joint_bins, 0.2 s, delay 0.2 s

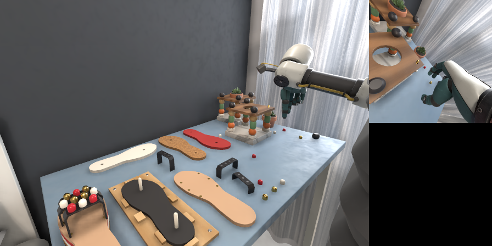R joints 2 22 100 -13 -92 73, 396 -440 124, 0 -1 -100, 28 -96 1, 56, tips 15 11 124, 24 82 125, 6 82 125, -10 40 66, -22 39 59. Torso joints 439. Base. Camera 133 321 346, 70 -63 -33, -68 -73 -4

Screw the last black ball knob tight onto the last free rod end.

129 125 130 124 126 127 150 128 128 128 128 128 128 128 128 128 128 128 128 128 128 128 128 127 110 129
